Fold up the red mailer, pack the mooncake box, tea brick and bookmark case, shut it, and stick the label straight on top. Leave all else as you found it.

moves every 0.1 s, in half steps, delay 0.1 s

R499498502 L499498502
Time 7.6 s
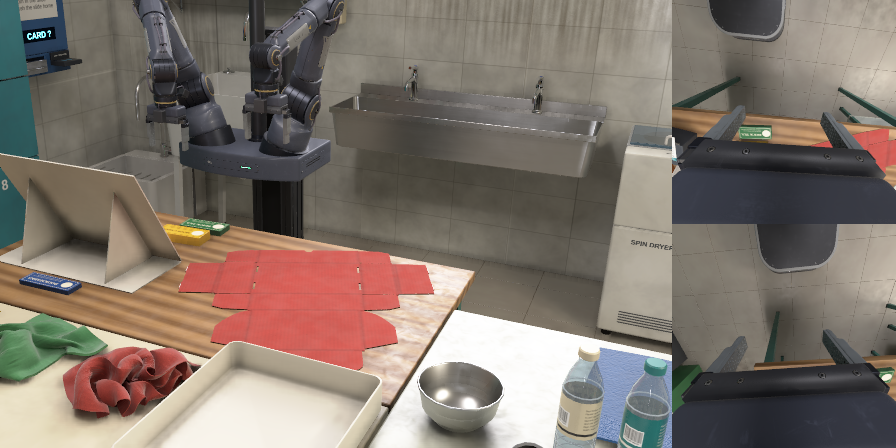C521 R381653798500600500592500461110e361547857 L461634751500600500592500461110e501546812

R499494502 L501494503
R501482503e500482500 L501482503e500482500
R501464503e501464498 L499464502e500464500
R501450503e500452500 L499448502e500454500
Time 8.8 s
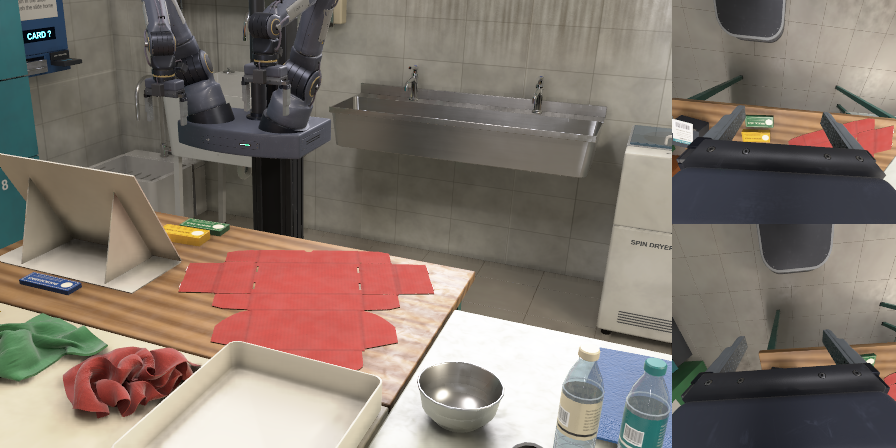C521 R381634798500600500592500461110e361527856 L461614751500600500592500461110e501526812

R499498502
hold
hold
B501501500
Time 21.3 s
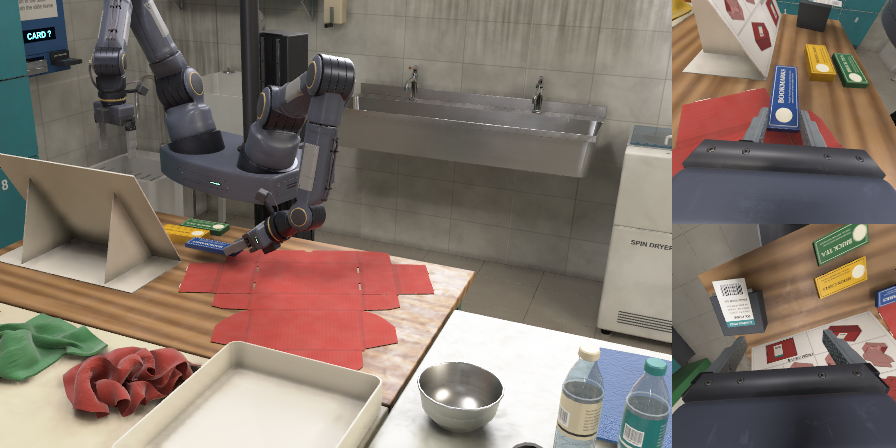C521 R368633711500600500578500438110e364527773 L442678664420550534539500592044e504573651

L404508549500502500500
L413512541
L424518537
L448524525
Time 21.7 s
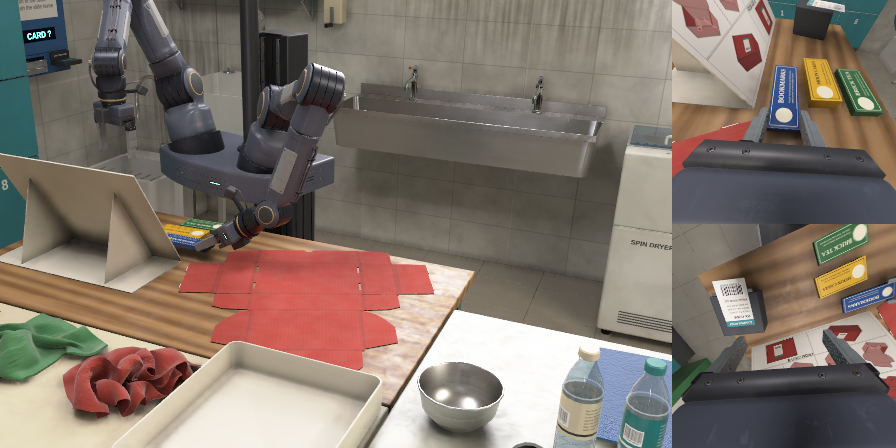C521 R367633711500600500578500438110e364527773 L423681673421550535540500592044e499580646

L468526516500498500510
L486518508
L497506503500500500514
hold
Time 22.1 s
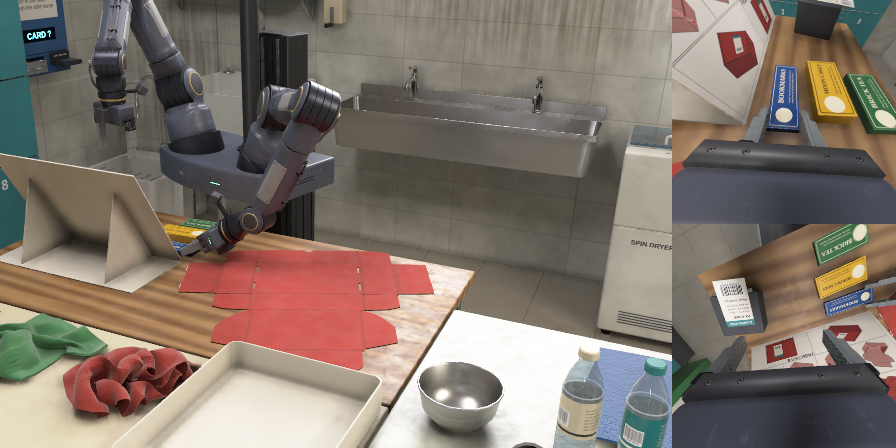C521 R367633711500600500578500438110e364527773 L417685676420550534539500592050e498586644

hold
hold
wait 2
L531468486498500499500
L560438472496504499505
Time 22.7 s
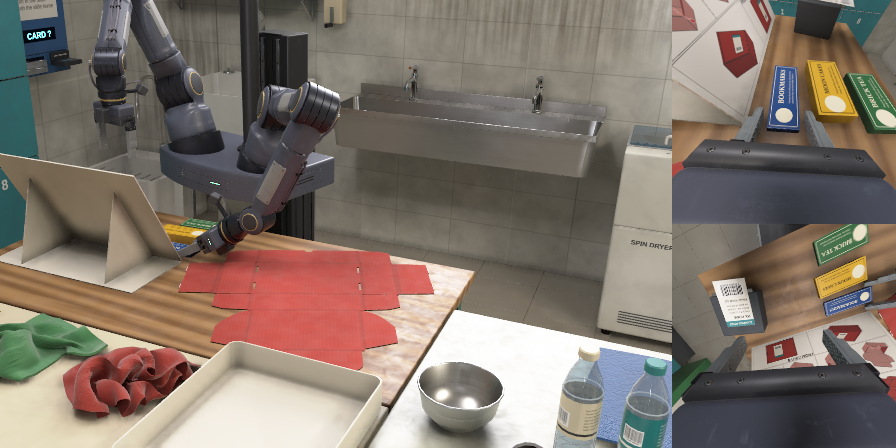C521 R367633711500600500578500438110e364527773 L417685676420550535540500592058e498583645

L567420466488518491500
L558418467481532484512
L546416469474544477500
L541420471471548474517
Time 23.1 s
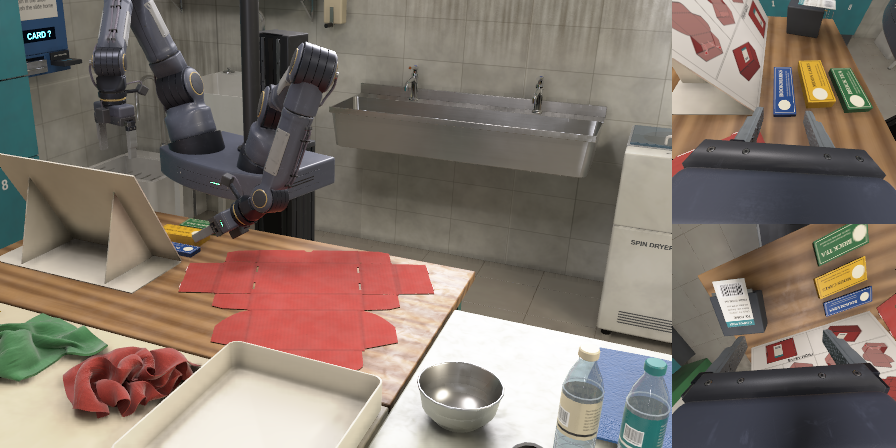C521 R368633711500600500578500438110e364527773 L430669668430560540553505585067e492556657

L540420468471550474500
L542422469471550474506
L543420465470552473500
L542420465470552473506
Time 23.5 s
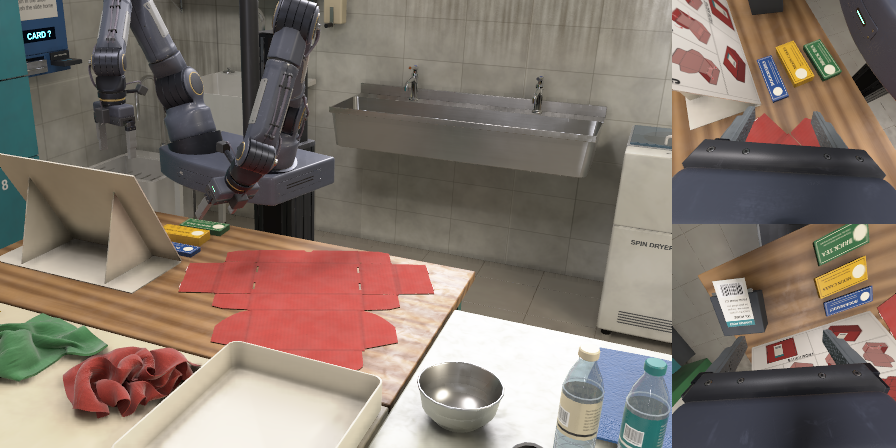C521 R367633711500600500578500438110e364527773 L439652661459579545580508559082e485538673

L542418463470552473500
L538424463473546477500
L525448475482530485500
L510480491
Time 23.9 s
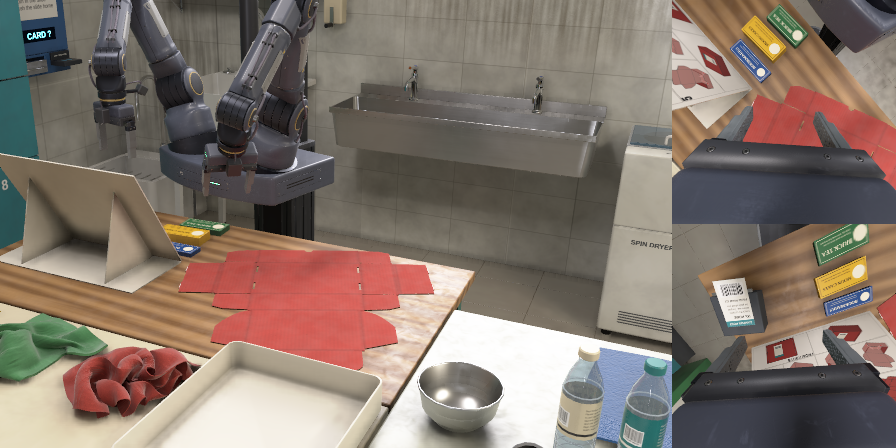C521 R367633711500600500578500438110e364527773 L447636653488592536596502528088e485531684

L502498501499504497500
hold
hold
hold
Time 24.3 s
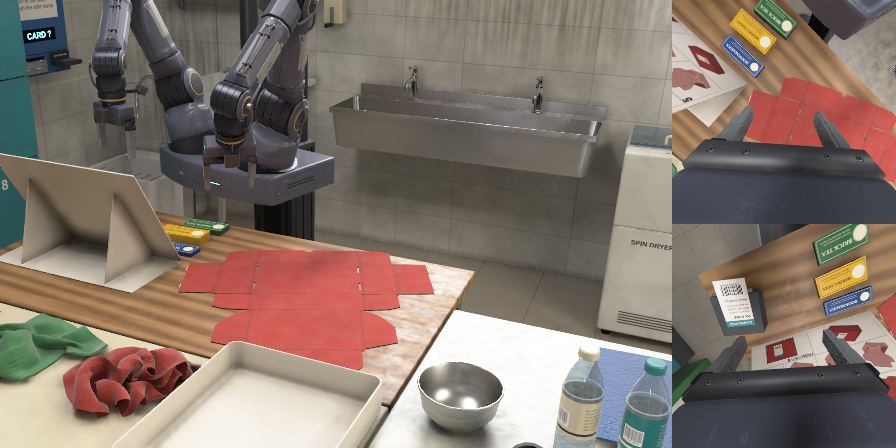C521 R367633711500600500578500438110e364527773 L448635653491593536597500525088e485531684

hold
B499502501
B496509505
B491519510
B486530515
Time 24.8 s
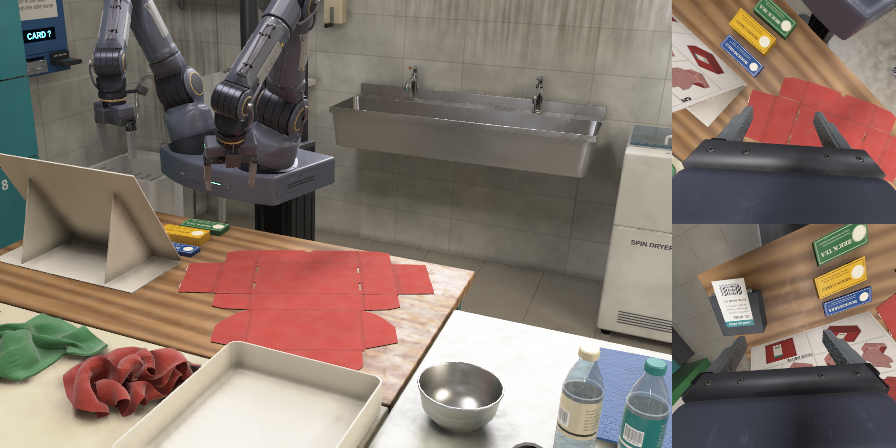C521 R370634710500600500579499439110e367527771 L450635653491593536597500526088e490531683

L509500499 B481539519
B477547523
B474553527
B472558529
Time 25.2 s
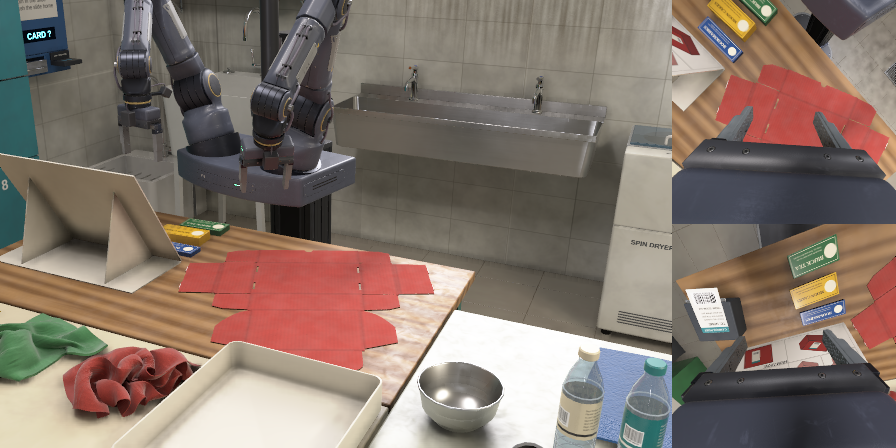C521 R392633701500600500582500443110e388527762 L476635649488593535595500532088e516531682

B470561531
B470561531
B470562531
B471559530
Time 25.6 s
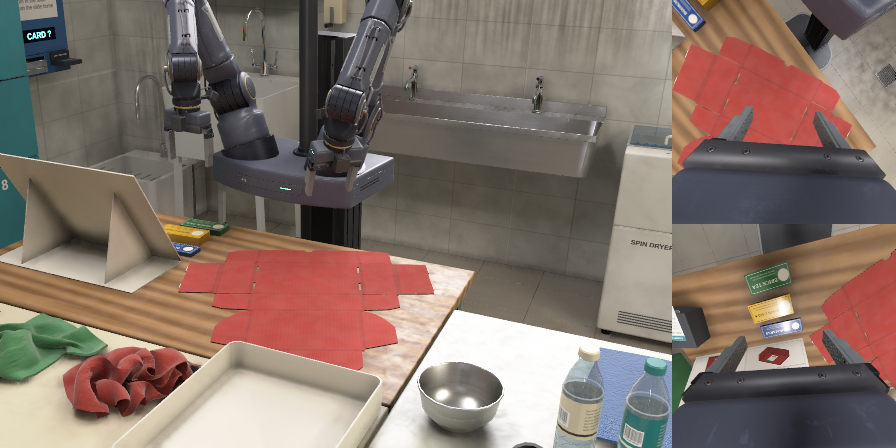C521 R426633691500600500587500451110e416527751 L515636647485593534592500540088e551531683

B473555528
B476548525
B480541521
B484534517
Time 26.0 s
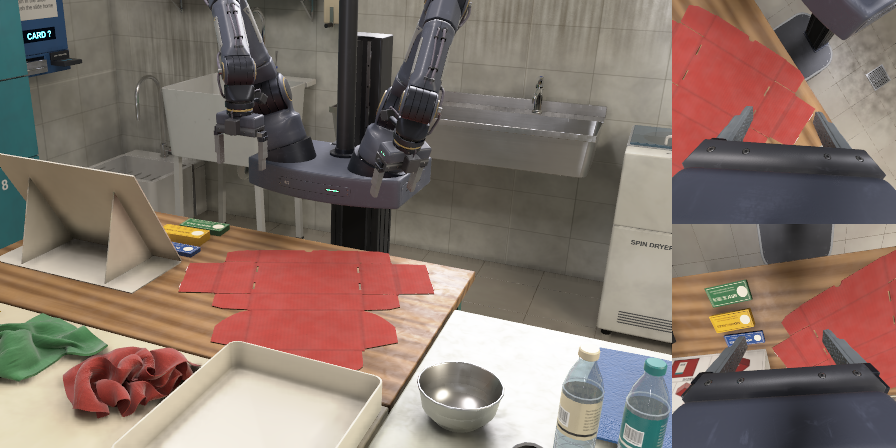C521 R456633685500600500591500458110e440527745 L548636648482593533588500547088e579531687

B489523511
B494513506
hold
hold
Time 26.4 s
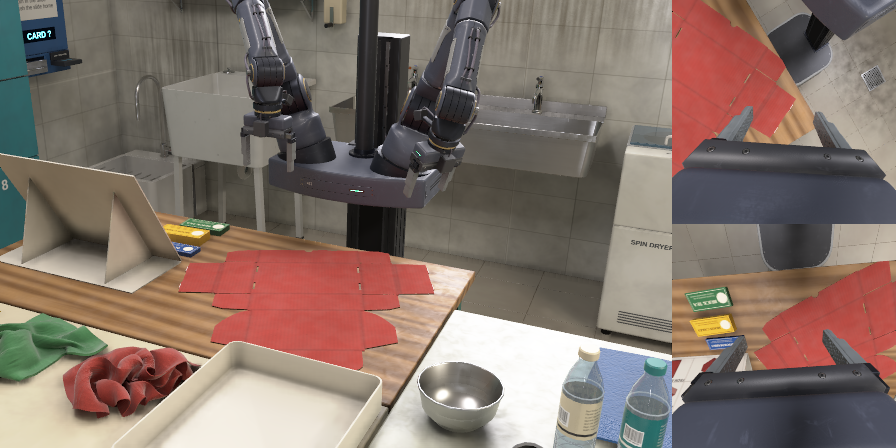C521 R468633684500600500592500460110e447527743 L561636649481593532587500550088e588531688

hold
hold
hold
hold
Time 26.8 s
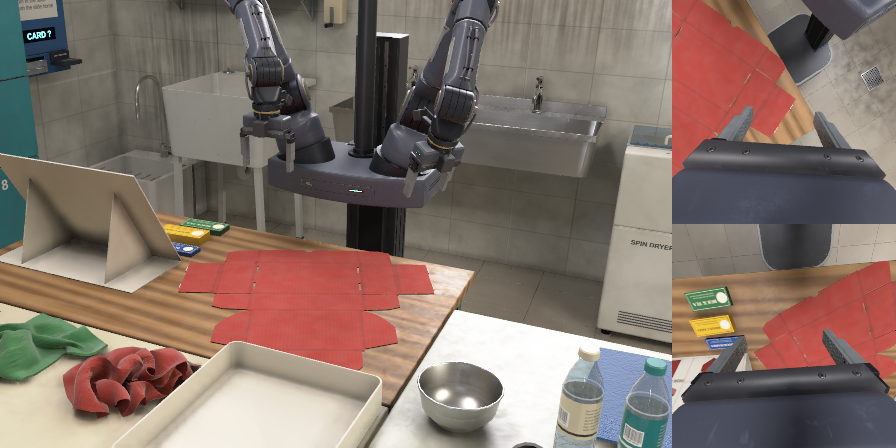C521 R468633684500600500592500460110e447527743 L560636649481593532587500550088e588531688

hold
R499502502 L499502502
R499514502e501516498 L499514502e500516500
R499532502e500534500 L501530503e500534500
R501546503e499546497 L501544503e501546498
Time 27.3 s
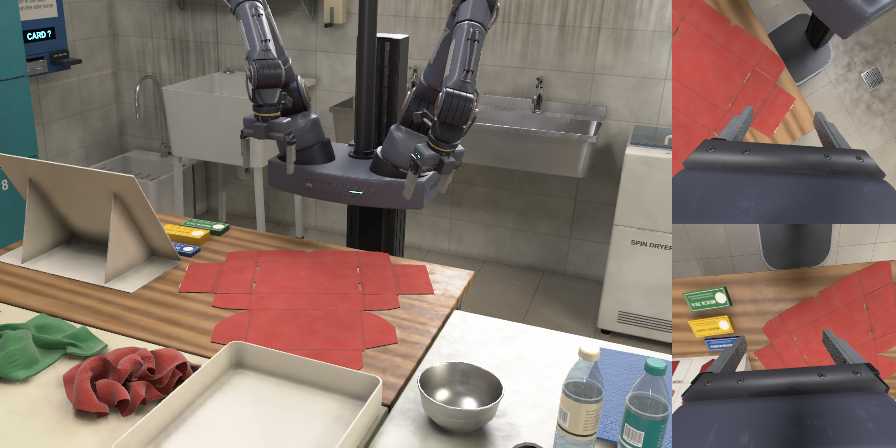C521 R467637684500600500592500460110e448531743 L560639649482593532587500550088e588534688

R501552503e498546493 L499552502e498546493
R499550502e500544494 L499552502e498544493
R499544504e501544498 L499544502e499544497
R499540502e500544500 L501538503e499542502
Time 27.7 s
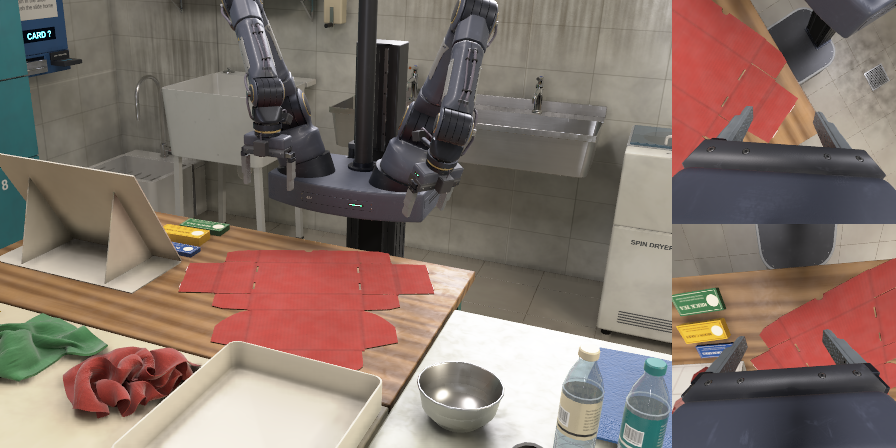C521 R467648684500600500592500460110e447540742 L560650649482593532587500550088e588544687

R501540503e500542500 L499538502e500542500
R499542502e500542500 L499540502e500544500
R499536502e500542504 L499536502e501542503
R499522502e499536508 L501524503e502534507
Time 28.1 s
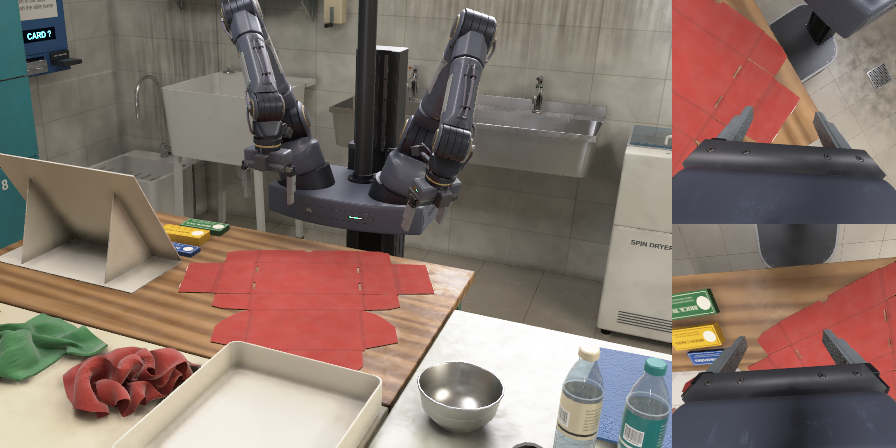C521 R467656684500600500592500460110e447549742 L560658649481593532587500550088e588553687

hold
hold
hold
L499500502
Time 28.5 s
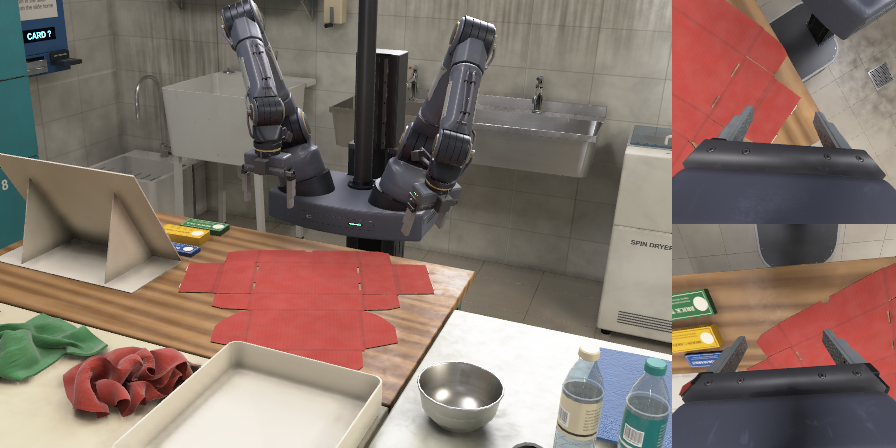C521 R467657684500600500592500460110e447551743 L560659649481593532587500550088e588555688

hold
R497506486500496500495 L490504498496506499500
R486520443500484500500 L464518488486518497500
R475534403500476500489 L440528479479528494500
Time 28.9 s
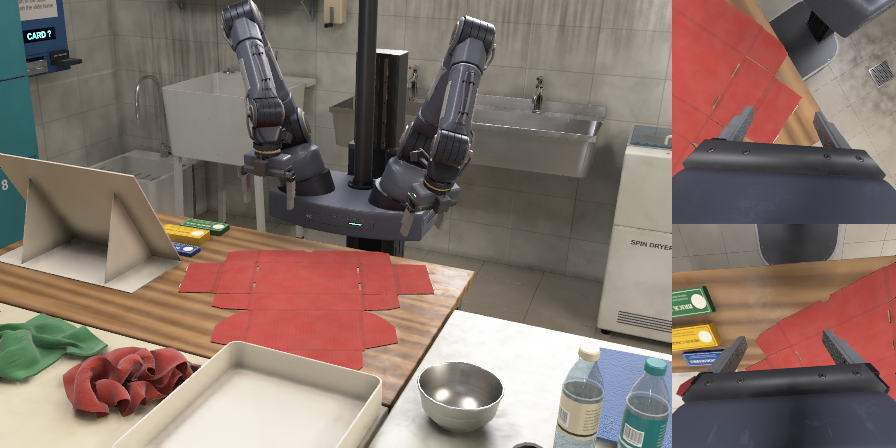C521 R467659679500600500594500465110e447553738 L557661648484594529589501545088e587555687

R471540386500472500500 L429532473475534492500
R472538389500470500495 L428532474474534494500
R472536389498470499500 L430532475472534494500
R472538390497472501495 L433532474472534494500
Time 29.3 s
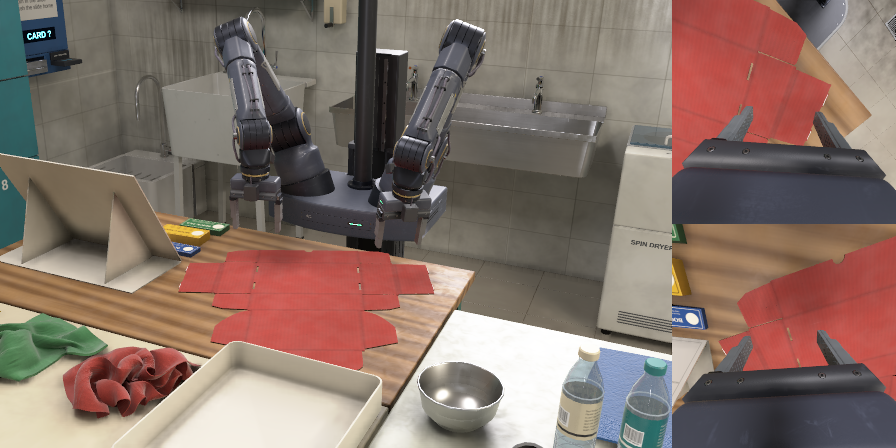C521 R461667655500600501599500485094e445564717 L542668642495599514598502521088e579557681

R475544394497474501500 L433538474474532494500
R478556412498478499500 L444548478481526495500
R486570447498486499500 L468564488488516498500
R493566478 L488564498494508500500
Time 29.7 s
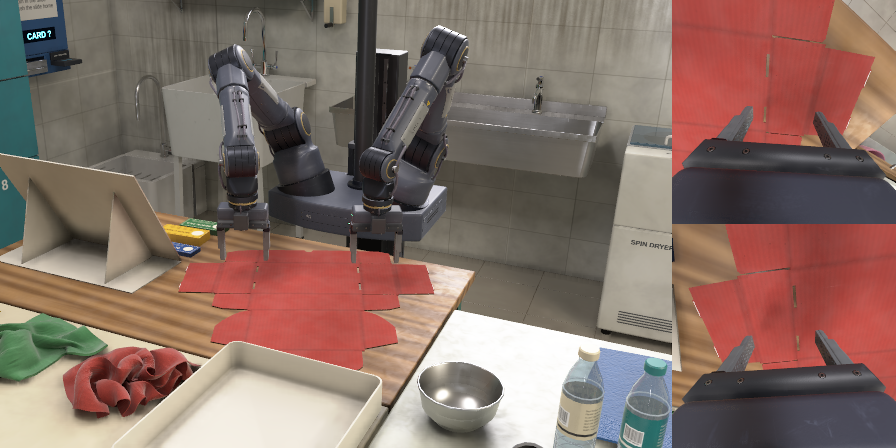C521 R456679637501600501600499500089e444579702 L531679637500600501600500502088e568561673

R500538496497498501500 L497538503
L499510502
R501498503
hold
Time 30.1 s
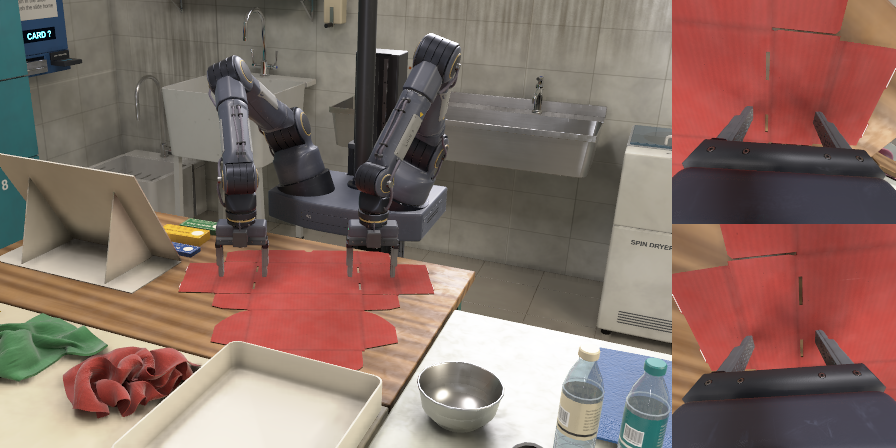C521 R456684636500600500600500501089e444581700 L531684637500600500600500501088e566563670

hold
hold
L501498503
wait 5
R501498503
hold
hold
R499510502 L500512500
R500520500 L500522500
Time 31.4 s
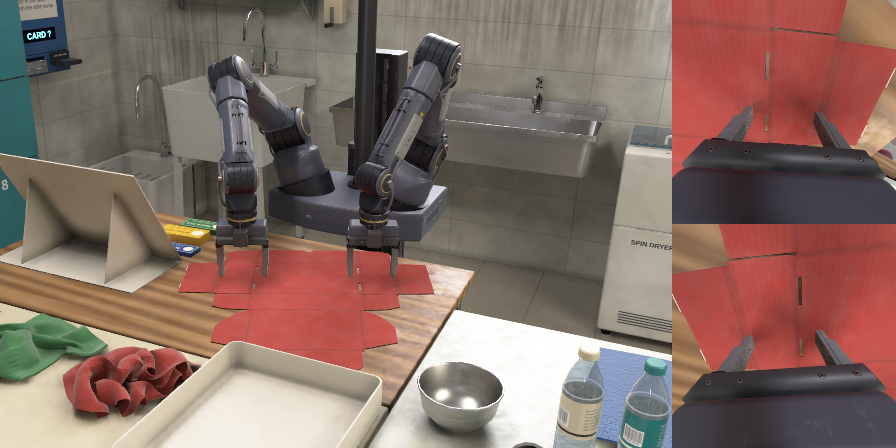C521 R456684636500600500600500501089e444582700 L531684637500600500600500501088e565563670

R500522500 L502522501
R502516501 L501514503
L501506503
hold
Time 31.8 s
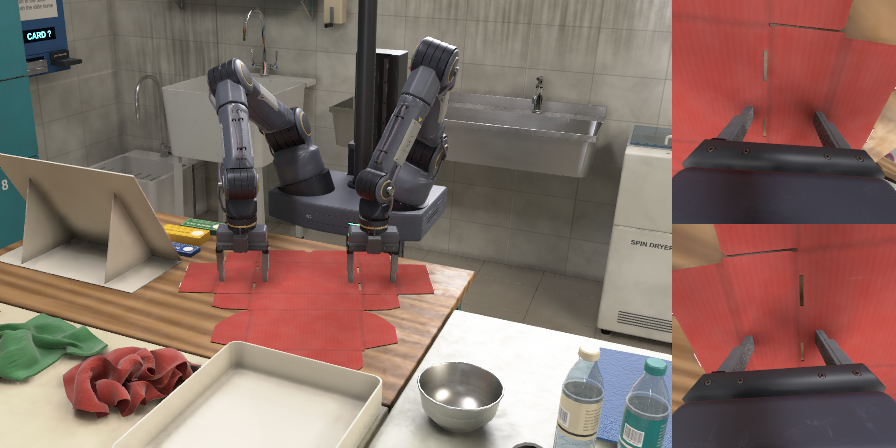C521 R456687636500600499600500501089e444583699 L531687637500600500600500501088e564565668

hold
R510506519500508500500 L507506494500508500500
R517506534500518500500 L515504484500518500500
R524506544502524501500 L519504477500524500500
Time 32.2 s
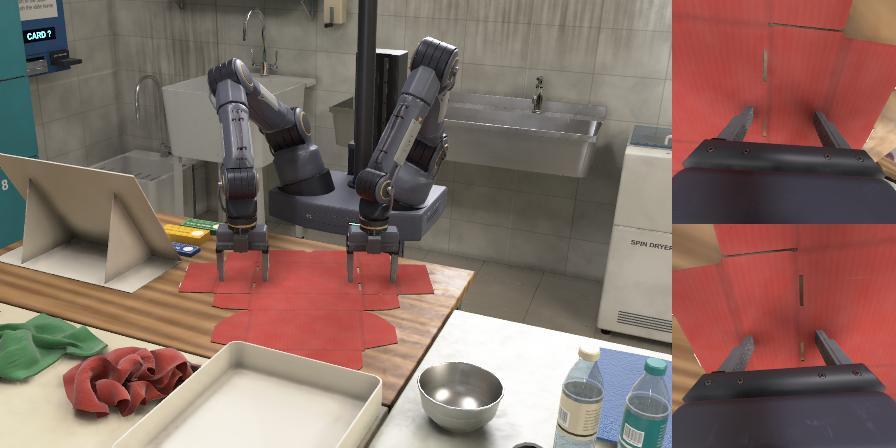C521 R457687637500600499600500497089e445581700 L532687636500600500600500498088e565565668

R524506544502524501500 L518504475500524500500
R525506542503522499500 L514504475500524500500
R525506540503522499500 L513504471500524500500
R525506535502524501500 L512504470500524500500
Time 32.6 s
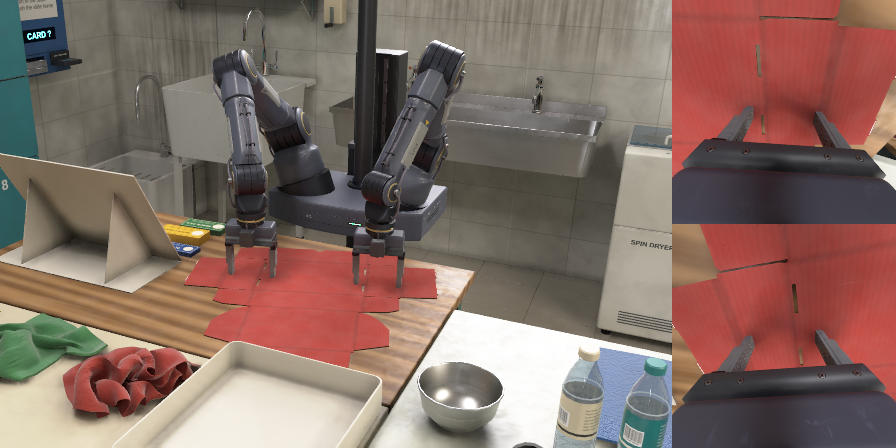C521 R461687644500600499599500483089e447577702 L534687631500600500598500483088e568567666

R526506534500524500500 L510504469498522499500
R526506534500524500500 L505504470500522500500
R526506532502522501500 L503504471500522500500
R517506522503514499500 L503504480
